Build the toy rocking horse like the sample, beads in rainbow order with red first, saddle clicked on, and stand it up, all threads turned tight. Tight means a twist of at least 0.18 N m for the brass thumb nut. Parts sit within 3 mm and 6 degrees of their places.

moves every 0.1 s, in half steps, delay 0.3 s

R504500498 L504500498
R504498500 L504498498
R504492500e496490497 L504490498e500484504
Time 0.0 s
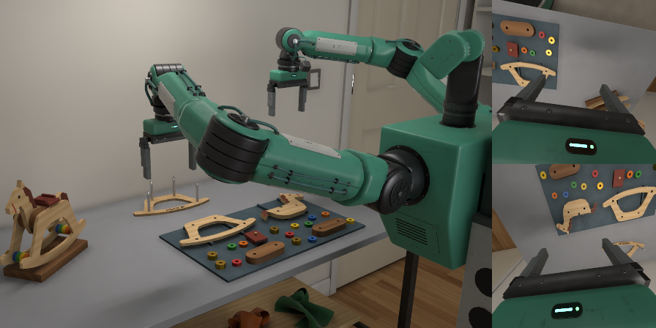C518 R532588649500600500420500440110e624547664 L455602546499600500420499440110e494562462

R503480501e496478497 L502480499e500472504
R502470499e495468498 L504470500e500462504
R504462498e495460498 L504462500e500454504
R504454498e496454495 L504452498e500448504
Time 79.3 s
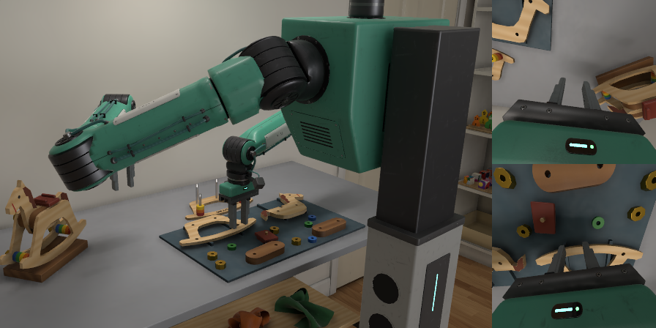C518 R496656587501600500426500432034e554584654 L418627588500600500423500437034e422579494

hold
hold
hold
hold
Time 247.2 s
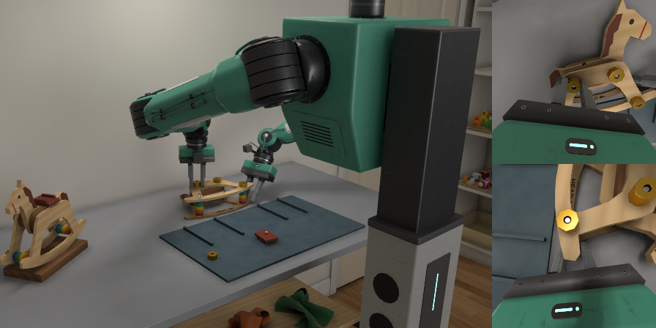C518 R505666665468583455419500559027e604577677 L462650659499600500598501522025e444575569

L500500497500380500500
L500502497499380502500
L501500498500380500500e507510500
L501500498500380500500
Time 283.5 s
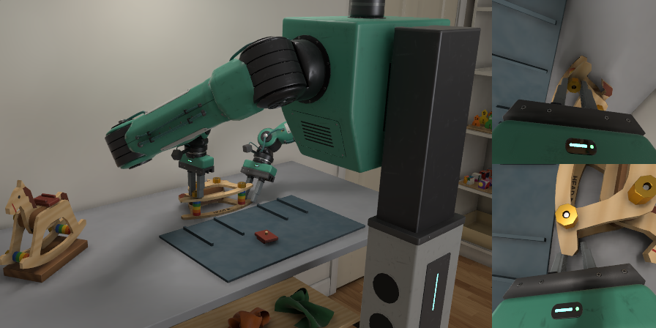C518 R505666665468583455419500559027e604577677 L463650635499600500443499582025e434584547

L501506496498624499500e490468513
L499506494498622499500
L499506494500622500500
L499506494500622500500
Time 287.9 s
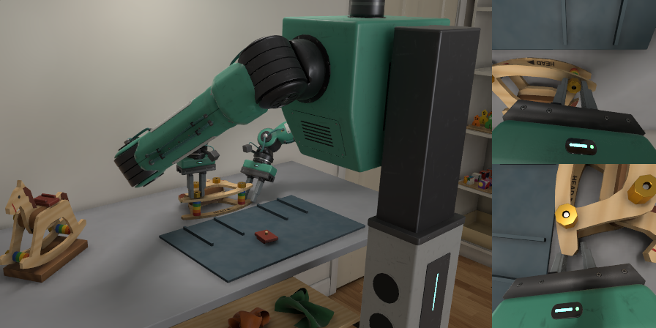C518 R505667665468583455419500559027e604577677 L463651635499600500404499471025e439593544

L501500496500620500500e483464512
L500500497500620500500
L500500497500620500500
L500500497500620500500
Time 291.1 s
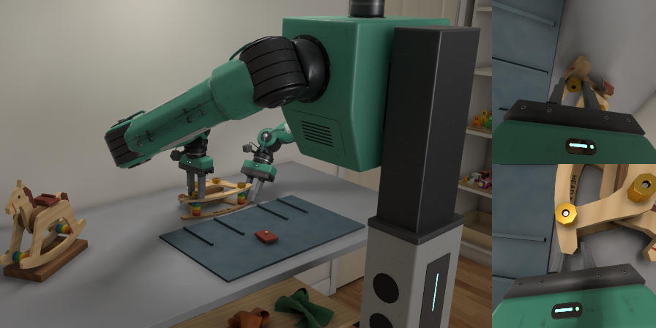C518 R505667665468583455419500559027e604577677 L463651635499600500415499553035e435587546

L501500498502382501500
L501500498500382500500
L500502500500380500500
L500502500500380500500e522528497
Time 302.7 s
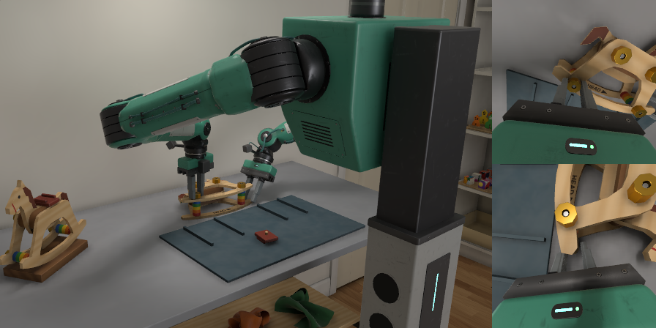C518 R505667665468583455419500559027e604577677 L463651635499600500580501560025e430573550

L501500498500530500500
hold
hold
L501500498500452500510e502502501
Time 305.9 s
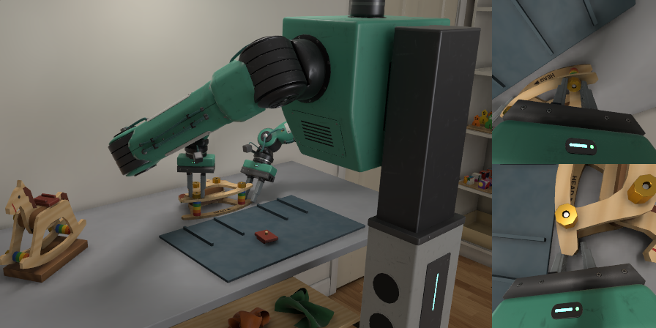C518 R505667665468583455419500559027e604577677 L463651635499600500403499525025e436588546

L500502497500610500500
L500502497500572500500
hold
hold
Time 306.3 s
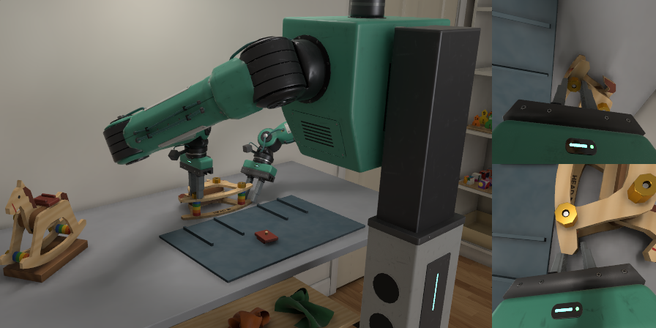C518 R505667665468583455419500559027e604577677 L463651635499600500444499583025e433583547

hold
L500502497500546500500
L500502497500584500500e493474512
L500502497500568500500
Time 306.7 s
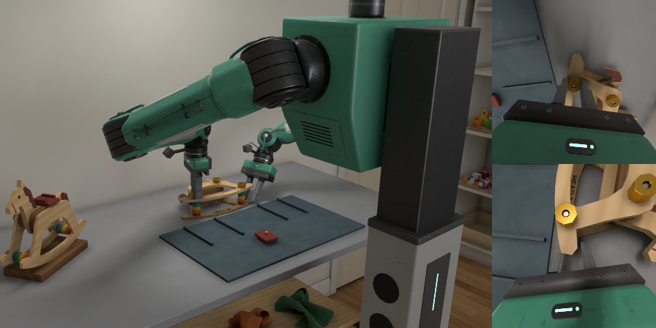C518 R505667665468583455419500559027e604577677 L463651635499600500463499593025e433581548

hold
hold
hold
L500502497500546500500
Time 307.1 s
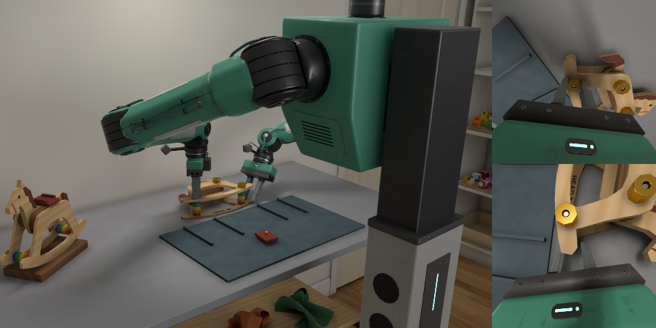C518 R505666665468583455419500559027e604577677 L463651635499600500503500600025e432578549

L500502497500584500500
L500502497500566500500
L500502497500528500500
hold
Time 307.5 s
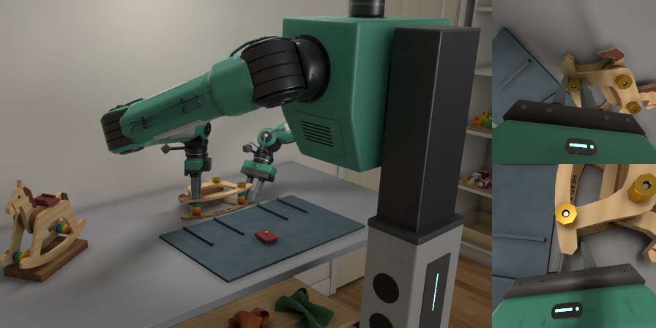C518 R505666665468583455419500559027e604577677 L463651635499600501531500595025e431577549

hold
L502502497500548500500
L502502497500586500500
L500502497500568500500
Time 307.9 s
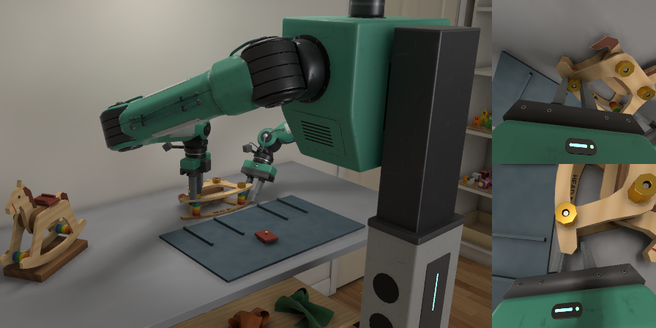C518 R505667665468583455419500559027e604577677 L463651635499600501542500591025e431576549

L498500499500528500490
L501500498500506500490
L501500498500502500500
hold
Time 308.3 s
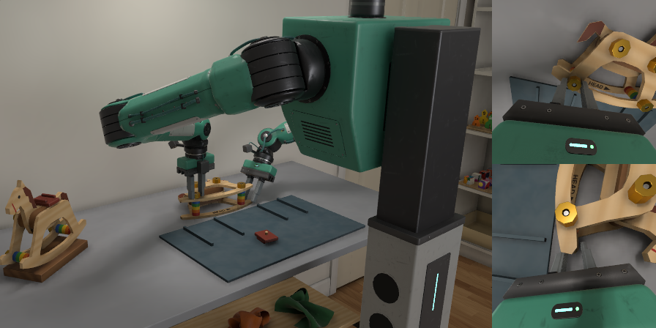C518 R505666665468584455419500559027e604577677 L463651635499600501574500567027e430574550

hold
hold
hold
L503500500
hold
hold
hold
L501500498500502500510
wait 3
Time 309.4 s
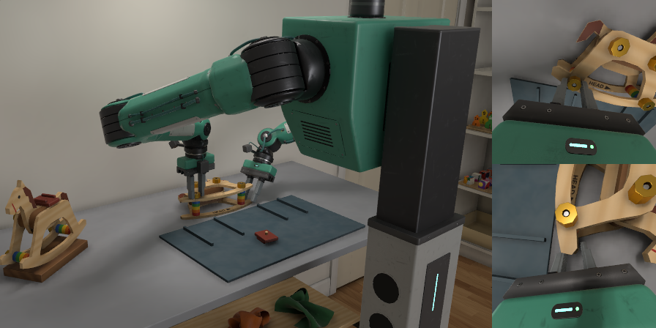C518 R505666665468584455419500559027e604577677 L463651635499600500575500566027e430574550

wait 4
L500502497
hold
hold
hold
R502498501500500500518 L500490497e497486508
R503492502 L502478497500498500500
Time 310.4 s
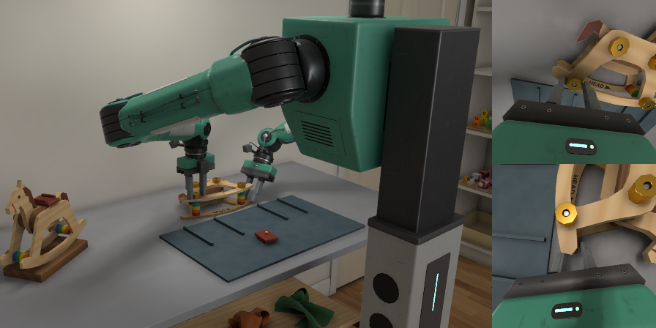C518 R505666665468583455419500559027e604577677 L463651635499600500575500566037e430574550

R510476510 L510466490500486500500
R517458518 L520462480500468500515
R522436527 L536472467500444500500
R524420528 L551488453499424502500
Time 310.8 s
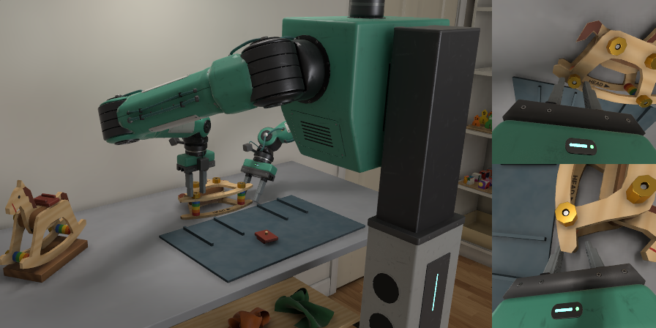C518 R506664666468583455419500559045e605576677 L464647634499600500573500569037e429572550

R514406521504496501500 L560500445499410502500
R500404507509488502500 L561504443500404500500
R477412490520474503500 L561510443500402500500
R457424477529462505519 L561514443500402500500
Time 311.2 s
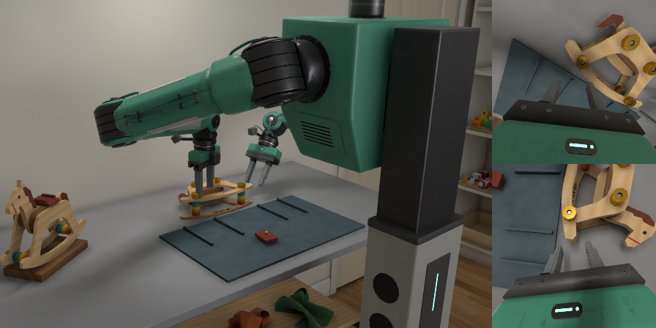C518 R510648672468584456419499558045e612568681 L473643626499600500531500595052e428575545

R441434465535450504500e429444511 L561516443500402500500
R435438460538444504500e412444506 L561516443500402500500
R432438458539440502500 L561516443500402500500
R433440459538438499500 L563516445500402500500
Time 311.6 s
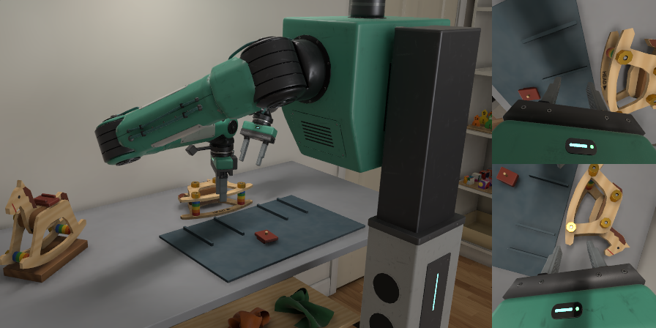C518 R502632668475590465407488535064e605557683 L486645615499600501462499592052e431585540

R433438459536438495500 L564518443500402500500
R435438460533438493500 L563518445500402500500
R435440460530438490500 L563518445500402500500
R442446463526444489500 L563516445499402502500
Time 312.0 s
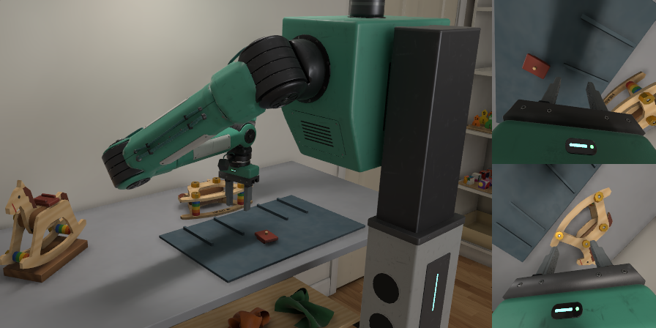C518 R488619660487598482402485487064e585546682 L499648603499600501411499546052e437597534

R455458473517458491500 L561516446500406500500e552560469
R473472482510472493500 L558514451500414500500
R489488491505486496500 L544512463500434500500
L528508476500454500500
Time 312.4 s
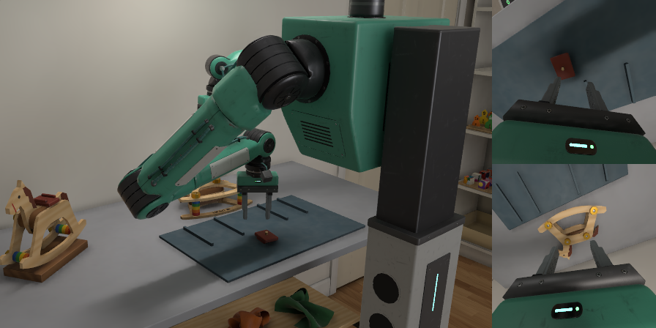C518 R476607653498600497414497449064e566537675 L512651592499600500403499478052e448611526

L514504488500478500500
hold
hold
hold
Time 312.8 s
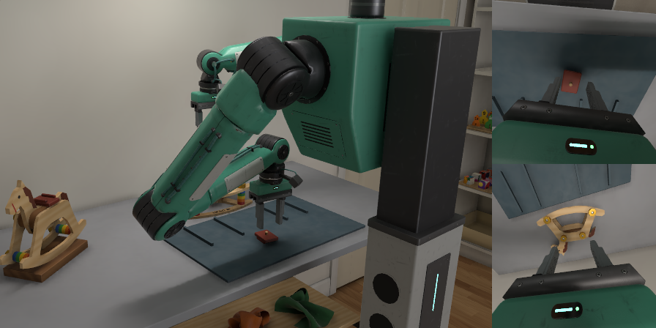C518 R474606652500600500418500443064e563536674 L518653587499600500416500446052e454617522

hold
hold
L503504500
hold
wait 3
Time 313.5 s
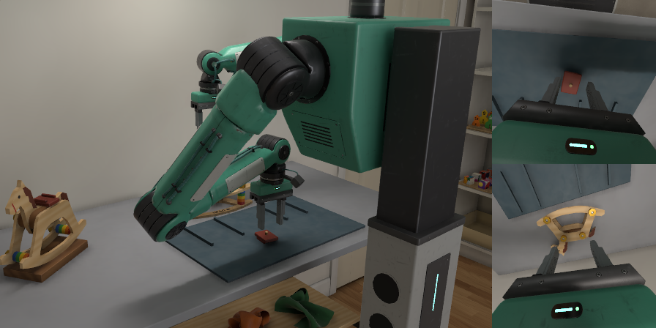C518 R474606652500600500418500443064e563536674 L518653586499600500416500445052e455618521

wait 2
L502510501
L502522501500502500500
L503536502500506500500
L502546504500508500500
L500546503
L500538500
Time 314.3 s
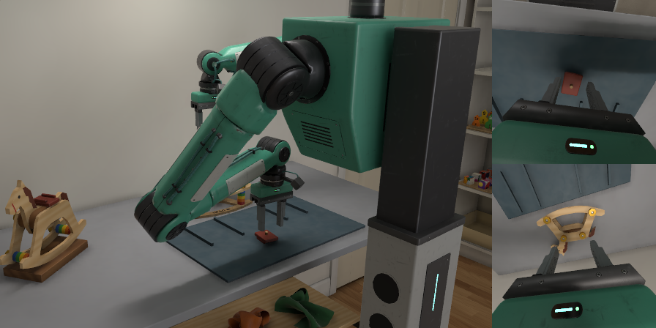C518 R474606652500600500417500444064e563536674 L518656587500600500416500446052e455618521

L501526498
L503518500
hold
hold
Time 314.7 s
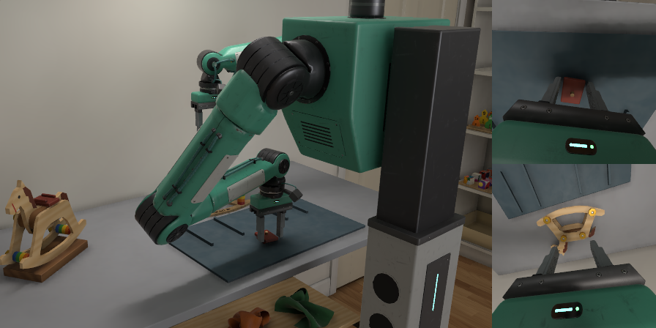C518 R474606652500600500417500444064e563536674 L518663587499600500414499449052e456619519

L501500498502500501482
hold
L501502498
hold
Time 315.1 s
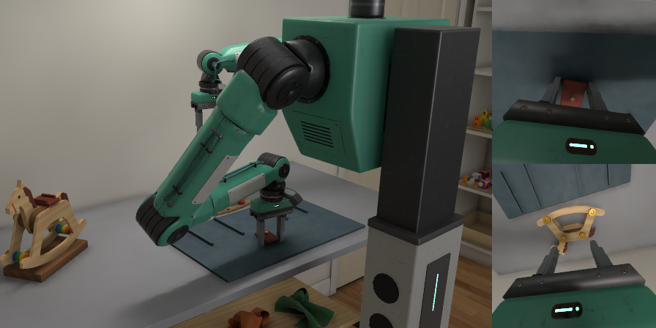C518 R474606652500600500417500444064e563536674 L519666588499600500414500449052e456620519

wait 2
L500486500
L500468500
L497442508503500502500e488486526
L488426519510500507500e483480535
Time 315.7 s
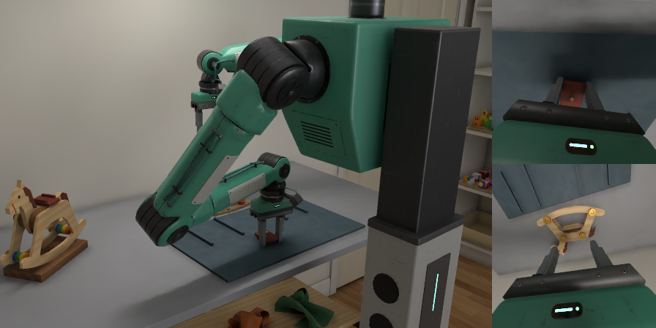C518 R474606652500600500417500444064e563536674 L519665587499600500414499449043e456619519

L470426545524500518500e478474539
L452440569538498526500e474470538
L439450589550498533500e470466535
L431454600556496538500e470466530
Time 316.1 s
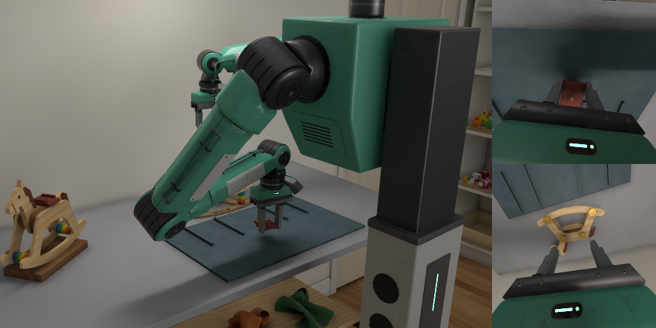C518 R474606652500600500417500444064e563536674 L517652590496600506414499449043e453616524

L428452604559496538500e471466525
L429454602559498538500e473468522
L429458602559498538500e477472517
L432462602559498538500e483478515
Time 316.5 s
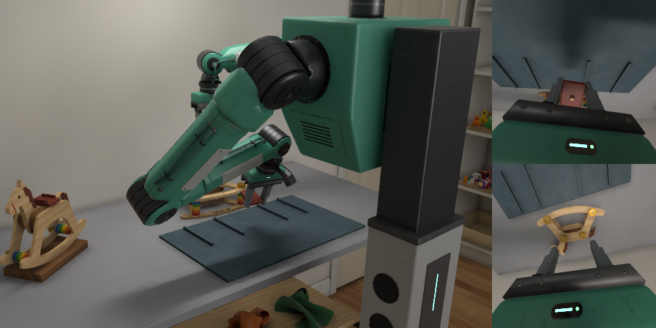C518 R474606652500600500417500444064e563536674 L503641610472588539416497446043e447609530

L433470600559500538500e490482513
L433474597559500538500e493488515
L435478594559500538500e500492520
L443480585554500534500e505494526
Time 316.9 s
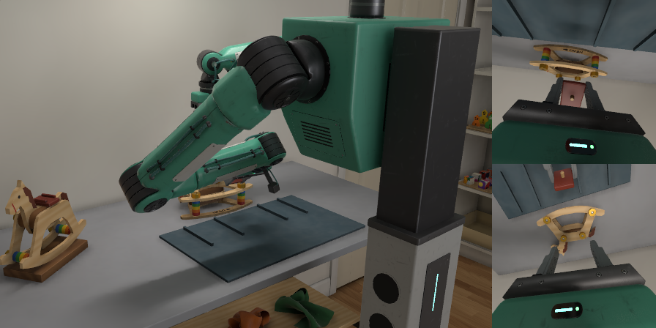C518 R474606652500600500417500444064e563536674 L489632631451554569418497444043e444605534

R501500498 L457484563542500524500e506494525
L472490539528500516500
L488498519514500508500
hold
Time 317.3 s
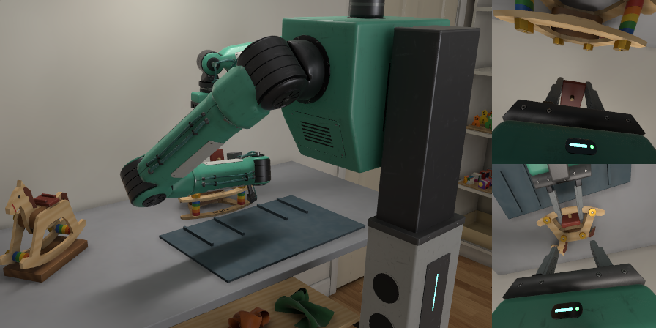C518 R474606653500600500417500444064e563536674 L476627649443510581418499443043e445604538

L501502498
hold
hold
hold
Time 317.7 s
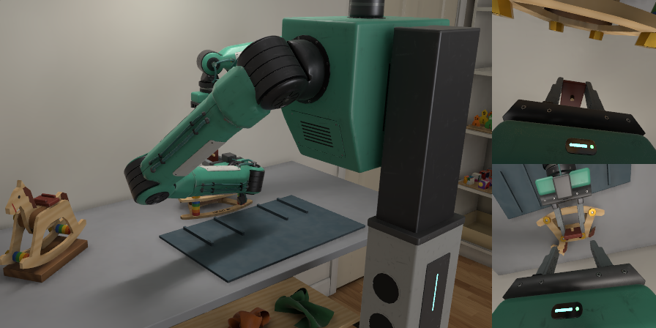C518 R474606652500600500417500443064e563536674 L474626653443500582418500443043e446604539

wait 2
R502508497
R502518497
R504534498
R503544500500498500500
R502550497
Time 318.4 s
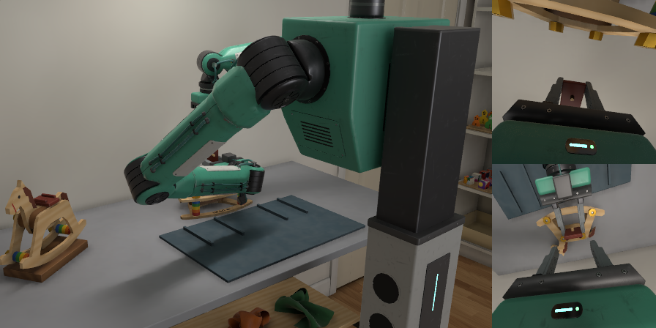C518 R474607652500600500418500443064e563537674 L474626653443500582418500443043e446604539

R502548497
R501544498
R501538498
R501528498
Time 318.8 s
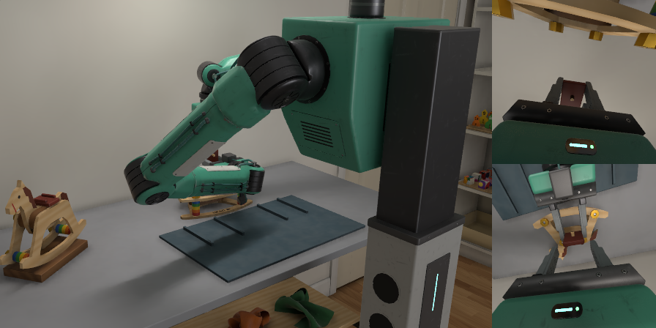C518 R474617652500600500418500443064e562542674 L474626653443500582418500443043e446604539

R501520498
hold
hold
R503500500
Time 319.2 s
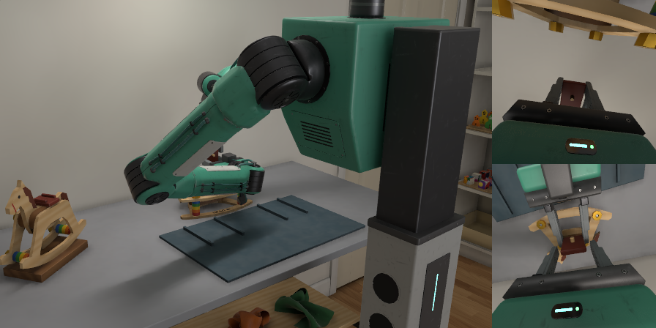C518 R474623652500600500418500443064e562545673 L474626653443500582418500443043e446604539

R503500500500500500466
hold
hold
hold
hold
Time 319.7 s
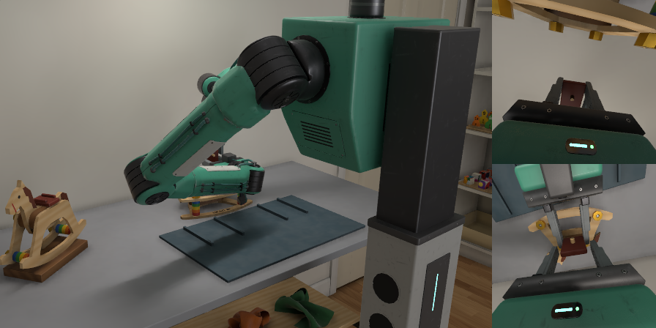C518 R474623652500600499418500443047e562546673 L474626653443500582418500443043e446604539

hold
L500500500500500500515
hold
hold
hold
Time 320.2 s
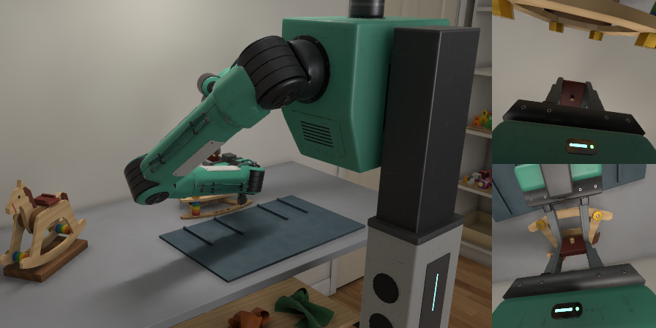C518 R474623652500600499418500443043e562546673 L474626653443500582418500443053e446604539

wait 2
L505502494
L508502486
R499502502 L518502473
R493504510 L528502461
R483508525 L528502451497500498500e494504478
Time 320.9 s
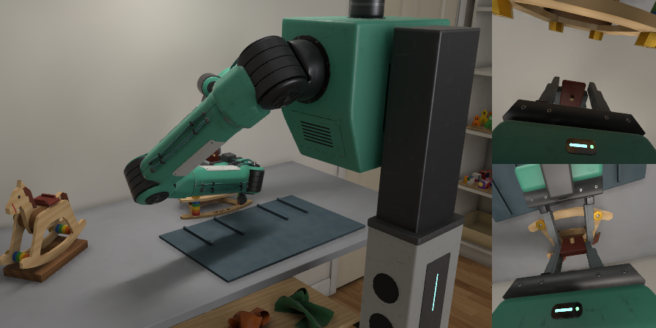C518 R474623652500600499418500443043e562546673 L474626652443500582418500443058e446605539

R474514541 L517502448489500491500e485496473
R465518552 L496506446477500485500e472486464
R462520556 L471512445461500475500e457472454
R464524553 L454512445452500468500e445456453
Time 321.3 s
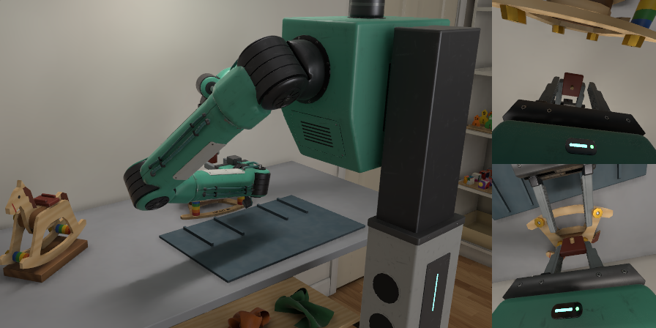C518 R472624656500600499418500443043e560547672 L479626644443502582418500443058e445606534

R469536544502502501500 L451512442448500463500e442444453
R479550534 L449510441446500461500e444438457
R487564523 L451510439445500463500e446434461
R491568516 L452510438445500463500e450432467
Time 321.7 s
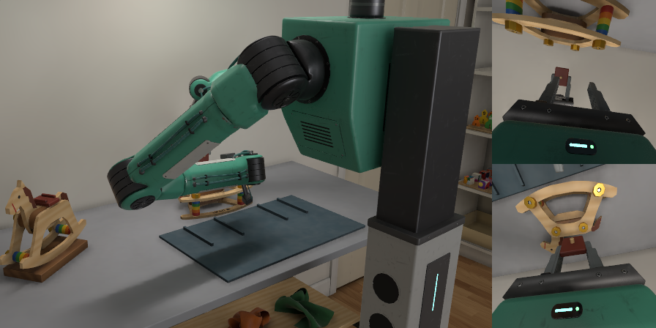C518 R464629667501600499418500443043e553551667 L472628633447536576418499443058e435598524

R492568514 L452508438444500462500e456432472
R494560511 L452506438444498462500e461434475
R497542508 L451504435444498462500
R501524506 L453504436445500463500
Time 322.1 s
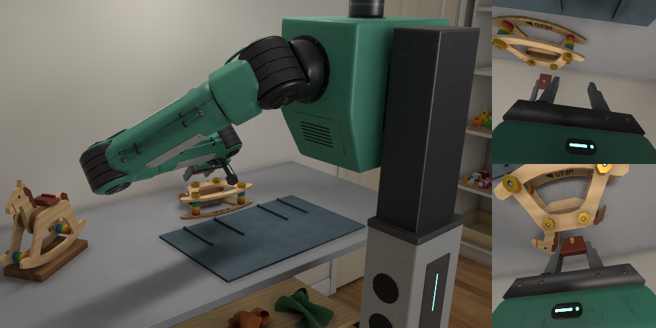C518 R461640672500600499418500443043e549558663 L462630622459570558418499443058e427588517

L456500439448500463500
L463498449456498469500
R504500498 L477498465467500477500
L489500479480500487500
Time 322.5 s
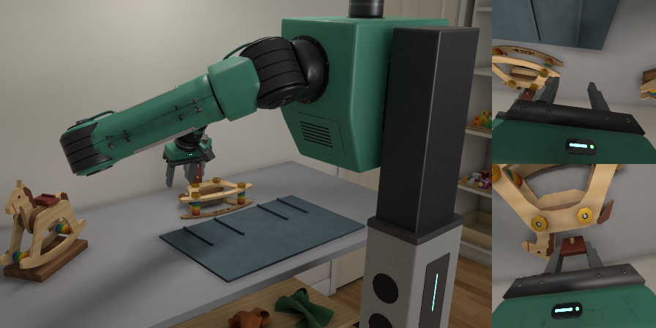C518 R459649674500600500418500443043e546563659 L452631609482595525418499443058e420577512

hold
hold
hold
hold
